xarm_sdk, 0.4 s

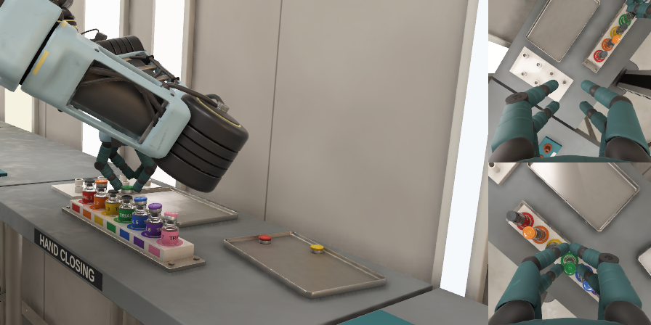R 435 6 99, 28 22 -93, 61 -79 0, 0, tips 19 -7 130, 19 6 130, -19 17 131, -19 -17 131. L 478 264 205, 12 -23 -97, -87 -50 1, 31, tips 19 24 131, 19 -24 131, -19 -24 131, -19 24 131. Base. Camera -165 -859 332, 70 69 -18, 71 -70 7
right.set_servo_cartesian([435.0, 5.7, 98.9, 180.0, -20.9, 37.5])
right.set_gripper_position(0)
right.move_thumb(18.6, -6.9, 130.1)
right.move_index(18.6, 6.3, 130.2)
right.move_middle(-18.6, 17.4, 130.5)
right.move_ring(-18.6, -17.4, 130.8)
left.set_servo_cartesian([477.8, 264.0, 204.8, 179.5, -15.2, -60.0])
left.set_gripper_position(239)
left.move_thumb(18.6, 23.8, 131.0)
left.move_index(18.6, -23.8, 131.0)
left.move_middle(-18.6, -23.6, 130.8)
left.move_ring(-18.6, 23.6, 131.1)
base.move(0.0, 0.0, 0.0)

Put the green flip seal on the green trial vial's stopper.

right.set_servo_cartesian([434.2, 5.1, 96.9, 179.9, -20.8, 37.7])
right.move_thumb(18.6, -4.4, 128.8)
right.move_index(18.6, 3.4, 128.7)
right.move_middle(-18.6, 13.0, 129.2)
right.move_ring(-18.6, -13.0, 129.3)
left.set_servo_cartesian([477.6, 264.0, 204.9, 179.5, -15.2, -60.0])
left.set_gripper_position(238)
left.move_thumb(18.6, 24.1, 131.0)
left.move_index(18.6, -23.6, 131.0)
left.move_middle(-18.6, -24.0, 130.8)
left.move_ring(-18.6, 24.1, 131.1)
base.move(-0.2, 0.2, 0.0)
